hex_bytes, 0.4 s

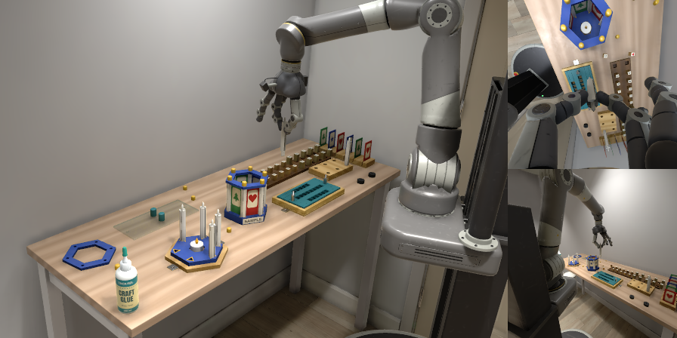R 117 519 1520, -3 100 5, -53 -6 85, 10, tips 0 -18 174, 30 95 176, 0 15 177, -30 95 176. Base. Camera 788, 2 40 91, 100 -4 0

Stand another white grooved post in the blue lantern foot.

C756407937FA80D6C7FFF800800800800800800800800800800800800800800800
